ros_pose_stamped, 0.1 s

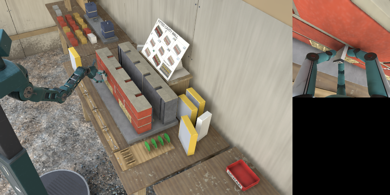R 758 73 918, 64 -37 -67, -49 -87 1, 35, tips 0 -25 152, 23 13 151, -22 13 152. Base. Camera -422 -1127 2245, 61 41 -68, 56 -83 0
pose: {position: {x: 0.7576, y: 0.0731, z: 0.9175}, orientation: {x: 0.884, y: -0.230, z: 0.392, w: 0.109}}
gripper: {position: 0.0350}
thumb: {thumb_x: 0.0000, thumb_y: -0.0247, thumb_z: 0.1524}
index: {index_x: 0.0233, index_y: 0.0135, index_z: 0.1509}
middle: {middle_x: -0.0223, middle_y: 0.0129, middle_z: 0.1523}
base: {forward: 0.0000, left: 0.0000, turn_left: 0.000}

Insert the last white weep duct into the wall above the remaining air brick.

pose: {position: {x: 0.7379, y: 0.0826, z: 0.9184}, orientation: {x: 0.884, y: -0.230, z: 0.392, w: 0.109}}
gripper: {position: 0.0402}
thumb: {thumb_x: 0.0000, thumb_y: -0.0248, thumb_z: 0.1518}
index: {index_x: 0.0307, index_y: 0.0176, index_z: 0.1511}
middle: {middle_x: -0.0218, middle_y: 0.0131, middle_z: 0.1523}
base: {forward: 0.0001, left: 0.0000, turn_left: -0.001}
